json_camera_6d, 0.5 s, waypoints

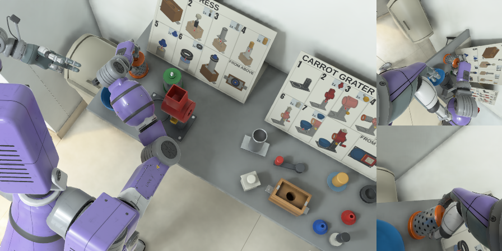R -187 -234 1462, 38 12 92, -13 -98 18, 57, tips 15 8 125, 24 79 125, 6 80 125, -10 40 63. L -376 -193 1299, 91 36 -17, -17 -4 -98, 90, tips 15 6 124, 24 -100 125, 6 -99 125, -10 -40 66. Base. Camera 1369, -1 -34 -94
{"right": {"position": [-0.187, -0.234, 1.462], "rotation": [-0.914, 0.189, 0.358, -0.131, -0.975, 0.180], "gripper": 0.057, "thumb": [0.015, 0.008, 0.125], "index": [0.024, 0.079, 0.125], "middle": [0.006, 0.080, 0.125], "ring": [-0.010, 0.040, 0.063]}, "left": {"position": [-0.376, -0.193, 1.299], "rotation": [0.366, -0.930, -0.028, -0.172, -0.039, -0.984], "gripper": 0.090, "thumb": [0.015, 0.006, 0.124], "index": [0.024, -0.100, 0.125], "middle": [0.006, -0.099, 0.125], "ring": [-0.010, -0.040, 0.066]}, "base": [0.000, 0.000, 0.000]}

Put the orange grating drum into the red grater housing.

{"right": {"position": [-0.208, -0.245, 1.403], "rotation": [-0.937, 0.201, 0.286, -0.173, -0.978, 0.118], "gripper": 0.042, "thumb": [0.017, 0.043, 0.118], "index": [0.022, 0.058, 0.121], "middle": [0.005, 0.061, 0.120], "ring": [-0.010, 0.041, 0.058]}, "left": {"position": [-0.376, -0.194, 1.299], "rotation": [0.366, -0.930, -0.027, -0.173, -0.039, -0.984], "gripper": 0.090, "thumb": [0.015, 0.006, 0.124], "index": [0.024, -0.099, 0.126], "middle": [0.006, -0.099, 0.125], "ring": [-0.010, -0.040, 0.066]}, "base": [0.000, 0.000, 0.000]}
